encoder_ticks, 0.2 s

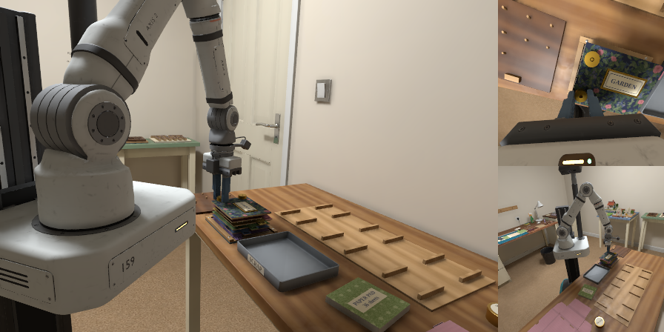R joints -80 32 128 1 20 -168, 128 403 77, 0 1 -100, 92 -39 -1, 23. Torso joints 542. Base. Camera 477 -403 363, -31 93 -22, 94 32 4
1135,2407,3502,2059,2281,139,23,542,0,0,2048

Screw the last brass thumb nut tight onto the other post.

1135,2407,3502,2058,2280,208,16,542,0,0,2048
